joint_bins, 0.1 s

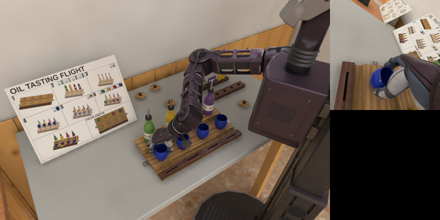R joints 80 -4 -105 107 38 -81 95, 374 186 49, 1 0 -100, 90 44 1, 45, tips 13 10 104, 20 67 105, 6 67 105, -8 36 47, -18 35 43. Torso joints 672. Base. Camera 62 672 766, 39 -64 -66, -86 -52 0

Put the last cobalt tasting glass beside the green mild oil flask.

129 128 129 128 129 128 128 139 128 125 128 128 130 128 128 130 128 128 128 128 128 128 128 128 128 128 128
